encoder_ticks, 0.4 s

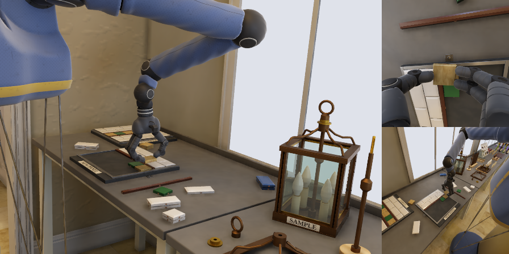R joints 80 44 -117 128 -68 -32 19, 499 -223 65, 9 -5 -99, -88 47 -10, 42, tips 0 -35 159, 15 29 160, -15 29 160. Torso joints 855. Base. Camera -725 -1179 553, 83 52 -22, 54 -84 6
2955,2545,713,3501,1270,1680,2269,42,0,-35,159,15,29,160,-15,29,160,855,0,0,2048

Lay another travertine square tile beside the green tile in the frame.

2948,2415,728,3457,1240,1678,2304,27,0,-29,156,15,24,159,-15,24,158,855,0,0,2048
